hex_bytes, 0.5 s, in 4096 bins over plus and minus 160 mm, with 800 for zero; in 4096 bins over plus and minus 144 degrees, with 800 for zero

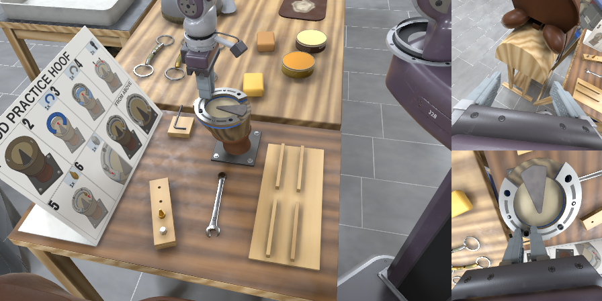R -74 547 695, 0 100 0, -25 0 -97, 17. L 251 401 32, -74 67 -11, -15 0 99, 94. Base. Camera 699, -4 74 67, 100 5 0

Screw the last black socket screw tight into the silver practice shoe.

7FD7FC8057FE8064A9D0F800800800800800800000800800800
